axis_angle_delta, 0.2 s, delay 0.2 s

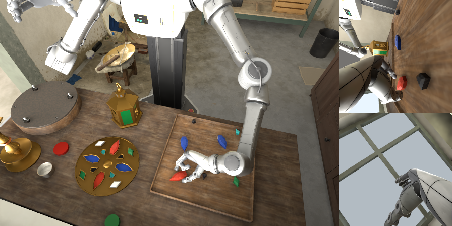R 594 -75 590, 73 67 -13, 67 -69 28, 104, tips 9 -10 133, 25 112 135, 7 113 135, -11 113 131. L 674 294 33, 49 -51 -71, 69 72 -4, 24, tips 14 -23 134, 16 -79 136, 7 -47 80, -11 -44 71. Base. Camera 995 356 806, -60 -19 -77, -28 96 -2

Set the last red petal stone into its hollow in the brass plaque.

right position: 0.0 0.0 0.0; rotation: 0.82 -0.57 -0.08 0.1
left position: 0.2 -0.6 -1.2; rotation: -0.60 0.52 0.61 0.2; gripper: 1.6; thumb: 0.1 -0.5 0.0; index: 0.0 0.6 0.0; middle: 0.0 0.1 0.0; ring: 0.0 0.0 0.0
base: 0.0 0.0 0.0
